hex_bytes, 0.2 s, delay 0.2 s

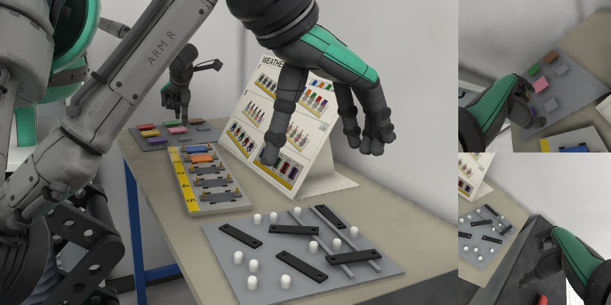R 96 148 410, 0 100 0, 91 0 41, 96, tips 15 -12 123, 21 106 124, 4 106 125, -13 107 122, -28 104 102. L -146 335 1180, -2 100 -1, 37 -1 -93, 43, tips 15 -7 124, 15 -86 126, 6 -43 74, -10 -40 66, -21 -39 60. Base. Camera 413, 0 35 94, 100 0 0

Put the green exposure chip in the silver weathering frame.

8008008008008008000008008008008008008008008008008008008008008008008115E380480E7FD7AB8D9800800800800800800800800800800800800800800800800800800
